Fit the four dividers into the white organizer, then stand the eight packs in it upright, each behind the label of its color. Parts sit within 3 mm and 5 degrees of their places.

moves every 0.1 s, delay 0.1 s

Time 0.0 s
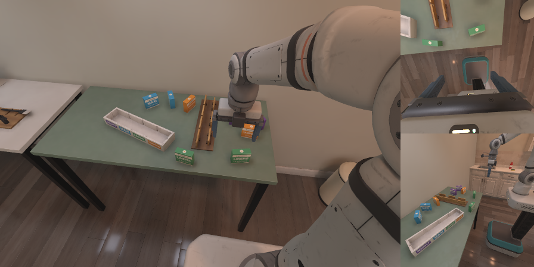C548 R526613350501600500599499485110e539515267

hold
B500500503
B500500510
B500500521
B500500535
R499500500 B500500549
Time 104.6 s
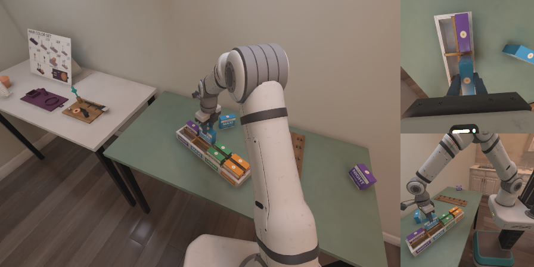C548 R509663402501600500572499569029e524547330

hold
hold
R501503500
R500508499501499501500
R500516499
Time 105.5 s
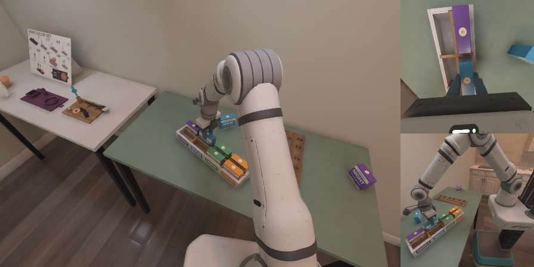C548 R509673402500600501572499570029e523552334

R500509499500500500505
hold
R500502500
hold
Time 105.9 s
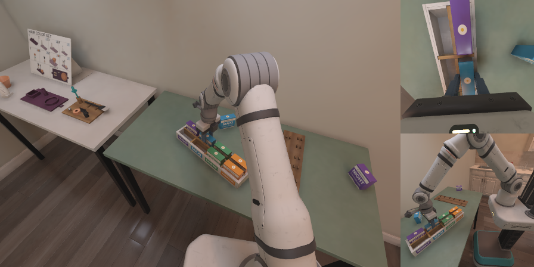C548 R509676402500600501572499570034e523554335

hold
hold
R500487500
R501474500
R507464497500501500500
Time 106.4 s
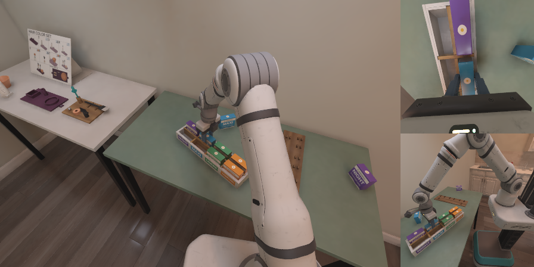C548 R509672402500600501572499570034e524551333

R516465494500503500511
R532471491500505500500
R546479487500505500500
R553486484499505500500
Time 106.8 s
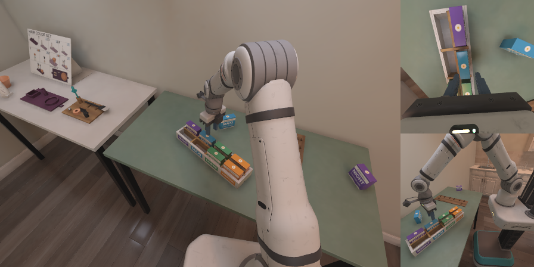C548 R518659400500600501575499566045e531542326

R554491484499506500500
R554494484500506500500
R555496484500506499500
R555497483500506499500
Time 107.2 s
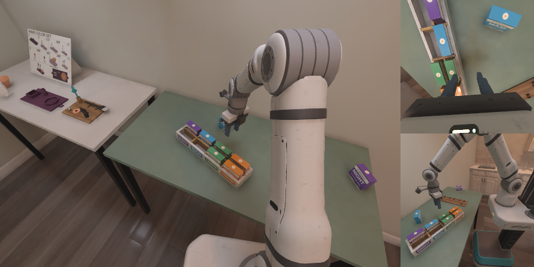C548 R541656393499600501580500560045e542537321

R555499484500506499500
R555500484500506500500
R555500484499505500500
R555500483499505500500
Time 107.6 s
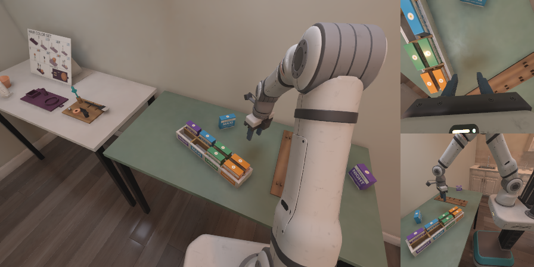C548 R563655386500600501585500553045e552535317

R555500483500506499500
R555500484500506499500
R555500484500506499500
R555501484500505500500
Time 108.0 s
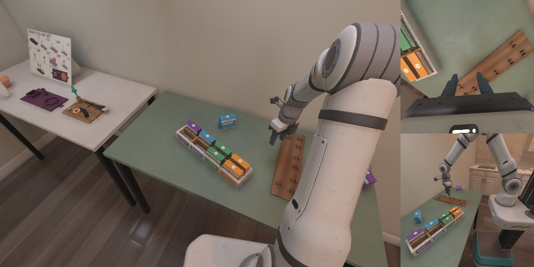C548 R586655379500600501589500546045e563534314

R555502483500505500500
R555502483500506499500
R555502484500506499500
R555502484500506499500
